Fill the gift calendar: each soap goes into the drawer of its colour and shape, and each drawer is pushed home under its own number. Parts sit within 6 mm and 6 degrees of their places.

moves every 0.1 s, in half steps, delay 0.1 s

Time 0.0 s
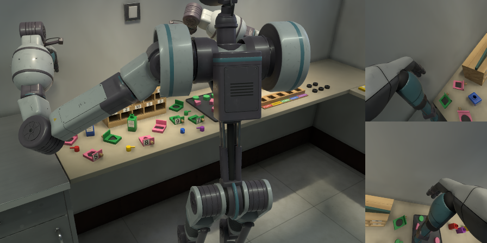C529 R505641684500600500482499598119t521486652i530630654m506630655e619623649 L359646614500600500518500402119t521513652i530370654m506370654e387655499

hold
Li499500500m500502500
Li497500500m500524498
Li494500500m500554482
Li493500499m502568454
Lm503550448
Lm502523461
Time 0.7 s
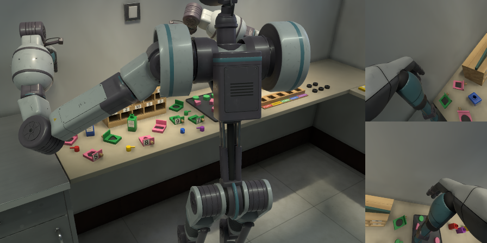C529 R505641684500600501482499598119t521486652i530630654m506630655e619623649 L359646614500600500518500402087t521514652i523373654m507440614e387655499

hold
Lm500502492
Lm500500494
L508496500
L520488500
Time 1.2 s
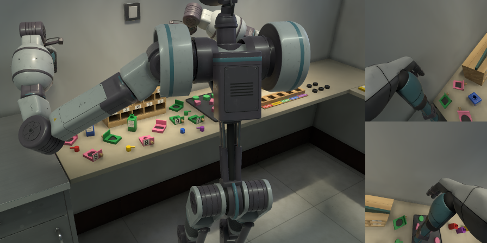C529 R505641684500600501482499598119t521486652i530630654m506630655e619623649 L359646614500600500518500402083t521514652i522375654m508446594e387655499

L544482503500506500500
L573482505500514500500
L597486506500522500500
L611490506500530500500
L619494506500534498500
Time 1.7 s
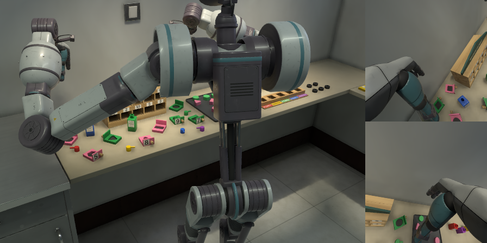C529 R505641684500600500482500598119t521486652i530630654m506630655e619623649 L376642615499600500507501400083t521514652i522375654m508445593e387655499

L621498506498536498500
L621500506498536498500
L621500508500536498500
L621500508501536496500
L621500506499536496500e491492533
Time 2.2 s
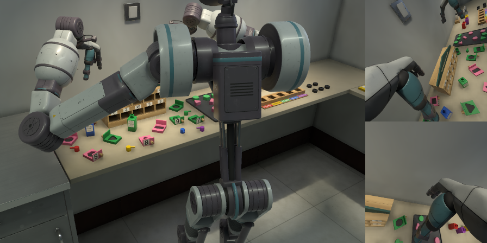C529 R505641684500600500482500598119t521486652i530630654m506630655e619623649 L407642617498600500475500403083t521514652i522375654m508445593e386654502

L617500506498532498500e490490537
L609500506500528498500
L587498505501518496500
L560500504501510496500
L532500502
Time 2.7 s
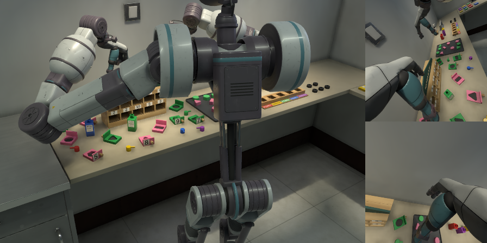C529 R505641684500600500482500598119t521486652i530630654m506630655e619623649 L434642619499600500453499412083t521514652i522375654m508445593e383650510

L512500500
hold
hold
hold
hold
L504500503500502500500
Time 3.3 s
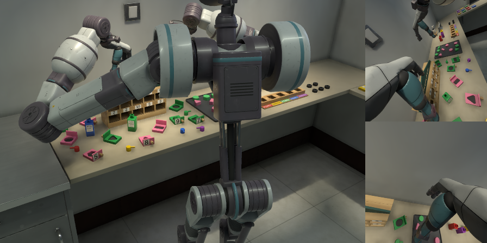C529 R505641684500600501482499598119t521486652i530630654m506630655e619623649 L437642619500600500452500412083t521514652i522375654m508445593e383650512

L505500503500504500500
L509500504500506502500
L511500506502510502500
L515500507502514502500
L519500508502516502500
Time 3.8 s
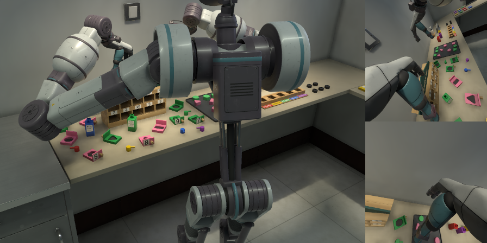C529 R505641684500600501482499598119t521486652i530630654m506630655e619623649 L439642620499600500448500414083t521514652i522375654m508445593e382649514

L521502508501518504500e491482516
L522502511501520504500e488478518
L524502511503522505500e490478520
L527502510503524505500e492478521
L527504510503526505500e490476520
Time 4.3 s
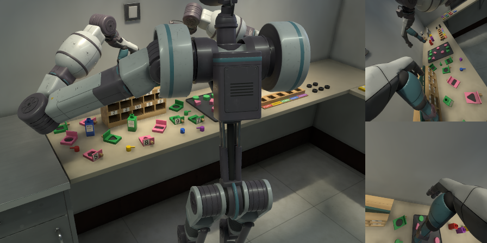C529 R505641684500600501482499598119t521486652i530630654m506630655e619623649 L444642622495600502435498424083t521514652i522375654m508445593e380644519

L525504509503528505500e489472522
L525506509501530504500e487470522
L525504509503530505500e488466520
L523508507504530503500e490464518
L522510504504530503500e489462516
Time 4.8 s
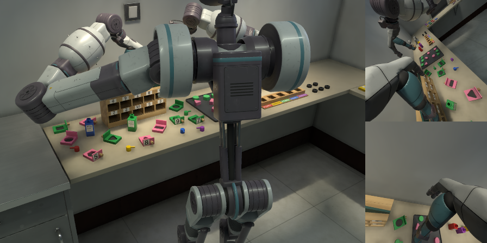C529 R505640684500600501482499598119t521486652i530630654m506630655e619623649 L450643625491599506418496444083t521514652i522375654m508445593e377636525

L517508506503528505500e487460516
L515510505503528505500e489458514
L512512502502528502500e488456508
L510512502502528500500e489456506
L506514499502526500500e489458504
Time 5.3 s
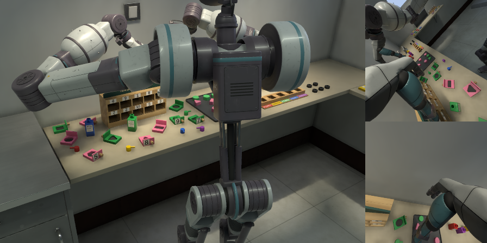C529 R505640684500600501482499598119t521486652i530630654m506630655e619623649 L455646626489599511406493467083t521514652i522375654m508445593e374626529

L502512500504524501500e490458500
L498514500504522501500e491456496
L494514499504522501500e491458494
L493514496504520501500e492462490
L491514496502518498500e494462491
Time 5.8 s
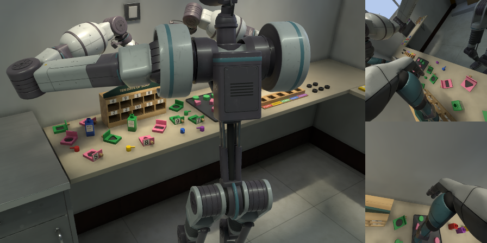C529 R505641684500600501482499598119t521486652i530630654m506630655e619623649 L455650626491598517401492488083t521514652i522375654m508445593e372615529

L488514498503516496500e494464489
L484516497505516497500e495468485
L484516497505514497500e495470485
L482512496505512497500e495470483
L483514494505510497500e497476483
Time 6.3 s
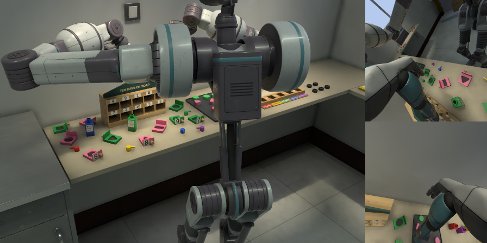C529 R505641684500600501482499598119t521486652i530630654m506630655e619623649 L452654626495598521400494503083t521514652i522375654m508445593e370606525

L482512496505508497500e496478479
L484512497505508497500e497480483
L482510496505508497500e499480485
L484510497505506497500e498486481
L484510497505504497500e499490484
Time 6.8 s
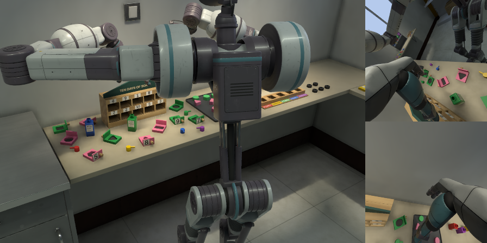C529 R505641684500600501482499598119t521486652i530630654m506630655e619623649 L448657625500597526401497511083t521514652i522375654m508445593e369600521

L486510497505504497500e499492484
L488508498e499494485
L488506498502502498500e498490487
L490508498502502498500
L492504498502502498500
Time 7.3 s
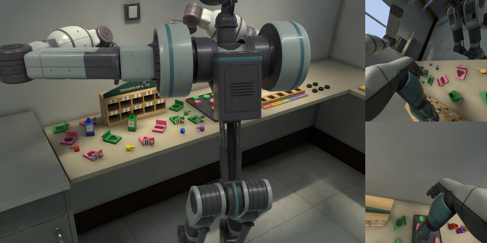C529 R505641684500600500482500598119t521486652i530630654m506630655e619623649 L444660624503596529401499515083t521514652i522375654m508445593e369598517

L496502497502500498500
L496502499
hold
L500500500
hold
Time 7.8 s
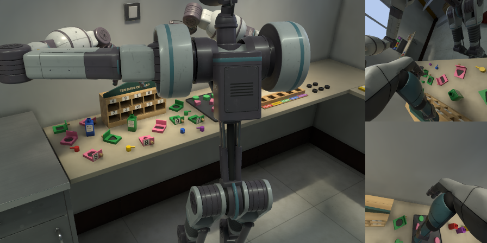C529 R505641684500600501482499598119t521486652i530630654m506630655e619623649 L444660624504595531401500515083t521514652i522375654m508445593e369597515

hold
L500516500t500499500i499502500
L500538500t500496501i499505500
L498574500t500492501i500508500
L498600500t500490501i500507499
L496614499t500489500
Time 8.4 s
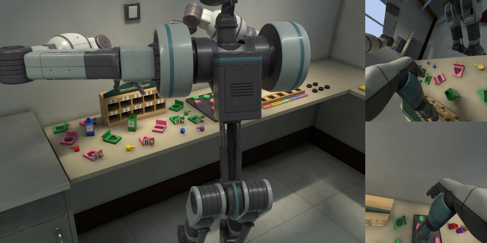C529 R505641684500600501482499598119t521486652i530630654m506630655e619623649 L444671624504595530401500515073t522508653i521384656m508445593e369599516

L498610500t500489500i500506499e502518521
L500584498t500489500i500507500
L498552498t500489500i500510500
L500526498t500489500i500511500
Lt500489500i500504500
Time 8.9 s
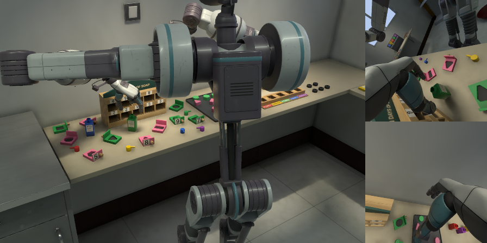C529 R505641684500600501482500598119t521486652i530630654m506630655e619623649 L443693624504595530401500515050t522491653i522396655m508445593e370603520

Lt500496500i500504500
Lt500497500i500503500
Lt500501500i500501500
Lt500492499i501509499m500500498
L500502500t500499500i500501500m501500500
L502516498t500497500i500503500
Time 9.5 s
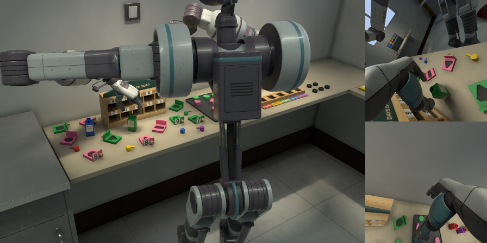C529 R505641684500600501482499598119t521486652i530630654m506630655e620623649 L443693624504595531401500515036t522481653i522405654m508445592e370604521

L504532499t499501500i499497500m500500501
L502548498
L500554500t500499500i500502500
L500548498t500496500i500506500
L500534500t501492500i501509500
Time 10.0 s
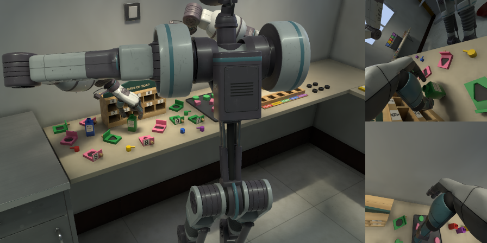C529 R505641684500600501482499598119t521486652i530630654m506630655e620623649 L444703624504595530401500515036t521481653i522404654m508445593e370607523

L500518500t500490500i501511500
Lt500489500i501510500
L500500498t500491500i500504500
Lt500501500
Lt501496499i501508498m500500498
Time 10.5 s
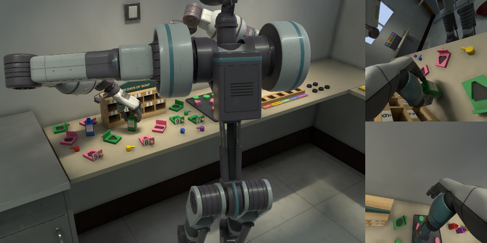C529 R505641684500600501482499598119t521486652i530630654m506630655e620623649 L444707624504595531401500515021t521471653i522413655m508445593e370608524

Lt501490497i502515496m500501496
Lt501486497i502516496
Lt501484497i502515497m500500496
L500496500m500500496
L502482500m500500496
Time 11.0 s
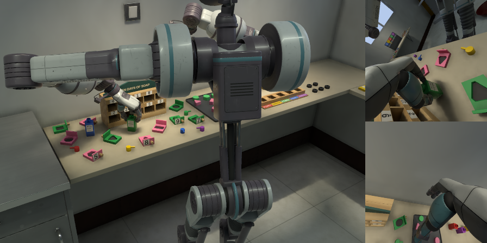C529 R505641684500600501482499598119t521486652i530630654m506630655e620623649 L444707624504595531401500515020t521471653i523416654m508446588e370608524

L504466499i502515496m500500496
L515460495
L531464490m500500496
L563476482e500494510
L589488473m500500496e502500521
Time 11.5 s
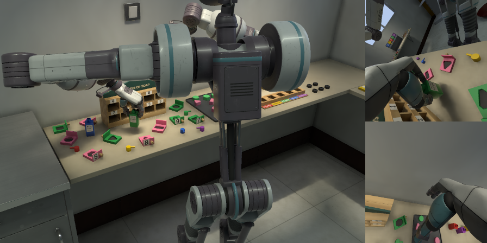C529 R505641684500600501482499598119t521486652i530630654m506630655e620623649 L448698622504595531401499515020t521471653i523416654m509446582e370606522

L613496466e503510533
L624498462m500499498
L626500461
L626500461500502498500
L616502462
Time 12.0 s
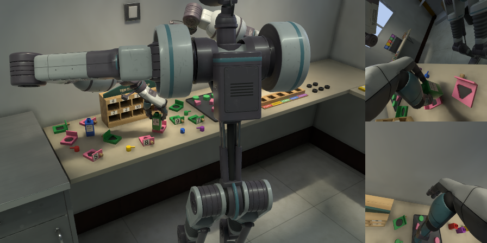C529 R505641684500600501482499598119t521486652i530630654m506630655e619623649 L479698613504595531401499515020t521471653i523416654m509445579e371610532

L600506469e519532565
L565514481
L533522490
L509528494
L500530498t501488498i501511498
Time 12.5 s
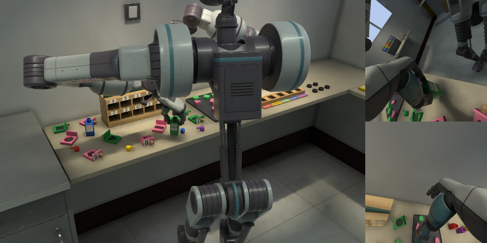C529 R505641684500600500482500598119t521486652i530630654m506630655e619623649 L497701608504595531401499516020t521471653i523416654m509445579e375617546

L500526500t500496499i500504499
L500518500t500501500i500499500
L500510500
Lt500501500
Lt500501500i500499500
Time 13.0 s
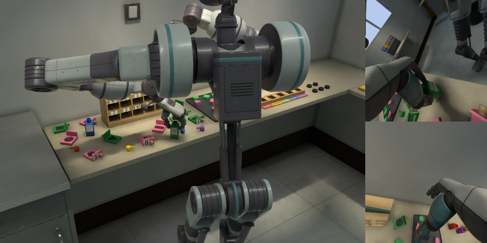C529 R505641684500600501482499598119t521486652i530630654m506630655e619623649 L497706608505595531401500516023t521473653i523414655m509445579e376620546

Lt500503500i499497500
Lt500507500i499492500m500501504
Lt500509500i499489500m500501508
Lt500506500m500501511
Lm500500508
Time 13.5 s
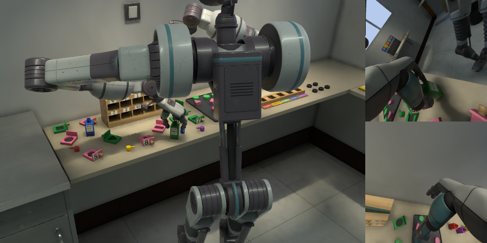C529 R505641684500600501482499598119t521486652i530630654m506630655e619623649 L497706608505595531401500516034t521480653i521405655m509446584e376620546

Li500499500m500500506
R511500496 L500488500
R529500490 L500474500m500500502
R559500479 L505462505
R590498469500498500500 L510458512
